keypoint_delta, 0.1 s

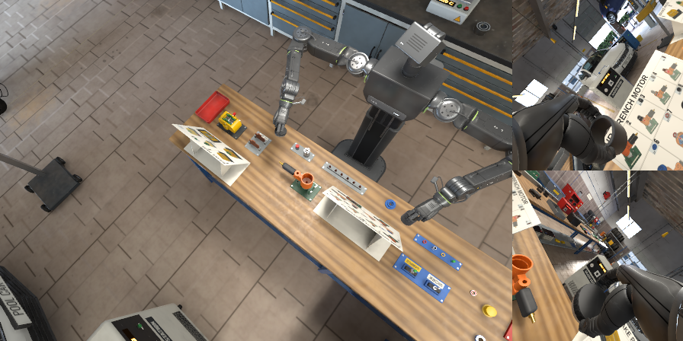R -14 1186 662, -22 94 -27, -27 -32 -91, 53, tips 13 7 105, 19 73 106, 6 73 106, -9 36 47, -18 35 43. L 517 1187 221, -22 94 -26, 85 32 43, 45, tips 13 -10 105, 20 -68 105, 6 -68 105, -9 -36 47, -18 -35 42. Base. Camera 1548, -11 93 35, 99 12 0

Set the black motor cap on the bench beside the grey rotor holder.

R500500501496495486504504512t501519498i499489500m500491499r500500500l500500500 L478500512490496497515507510t501480497i499509499m500509498r500501500l500500500 B500500500
